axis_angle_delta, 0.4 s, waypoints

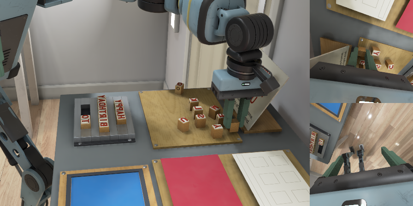R 387 -192 194, 0 0 -100, 0 -100 0, 110. L 694 224 32, -1 0 -100, -66 -75 0, 20. Base. Camera 963 -470 493, -50 71 -51, 81 59 4

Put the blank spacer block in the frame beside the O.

right position: 0.0 0.0 0.0
left position: -1.2 -0.7 3.6; gripper: 0.0
base: 0.0 0.0 0.0
